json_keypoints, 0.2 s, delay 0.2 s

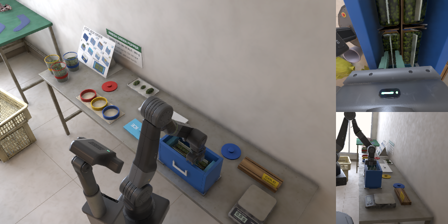R 389 -173 944, 0 1 -100, 96 -29 0, 18. Base. Camera -484 -436 2261, 63 31 -71, 44 -90 0
{"arm": {"points": [388.5, -174.3, 1064.1, 370.9, -167.7, 944.1, 406.9, -178.6, 944.1]}, "base": [0.0, 0.0, 0.000]}

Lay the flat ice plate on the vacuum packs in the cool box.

{"arm": {"points": [395.8, -153.7, 1134.3, 365.5, -143.3, 1014.2, 427.4, -162.1, 1014.4]}}
